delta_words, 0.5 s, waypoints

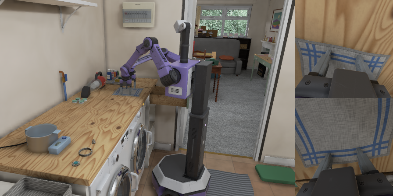R -148 585 1956, 0 100 0, -99 0 14, 65. L -175 585 1772, 0 100 1, -99 0 14, 66. Base. Camera 1509, 0 33 94, 100 -1 0

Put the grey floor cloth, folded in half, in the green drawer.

R down 4 L down 4 tipaway 0 open 1 B500500500
